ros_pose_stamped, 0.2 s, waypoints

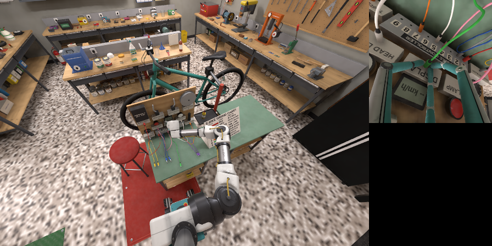R 747 -86 157, 61 9 -78, -15 99 -1, 14, tips 0 -26 198, 7 4 200, -6 3 200. Base. Camera 12 -29 1165, 57 -17 -80, -30 -95 -1
pose: {position: {x: 0.7471, y: -0.0862, z: 0.1574}, orientation: {x: -0.071, y: 0.942, z: 0.021, w: 0.328}}
gripper: {position: 0.0137}
thumb: {thumb_x: 0.0000, thumb_y: -0.0257, thumb_z: 0.1977}
index: {index_x: 0.0065, index_y: 0.0035, index_z: 0.1996}
middle: {middle_x: -0.0057, middle_y: 0.0031, middle_z: 0.1999}
base: {forward: 0.0000, left: 0.0000, turn_left: 0.000}

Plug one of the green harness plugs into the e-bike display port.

pose: {position: {x: 0.7361, y: -0.0880, z: 0.1674}, orientation: {x: -0.070, y: 0.942, z: 0.021, w: 0.328}}
gripper: {position: 0.0154}
thumb: {thumb_x: 0.0000, thumb_y: -0.0270, thumb_z: 0.1976}
index: {index_x: 0.0060, index_y: 0.0035, index_z: 0.1994}
middle: {middle_x: -0.0087, middle_y: 0.0015, middle_z: 0.1999}
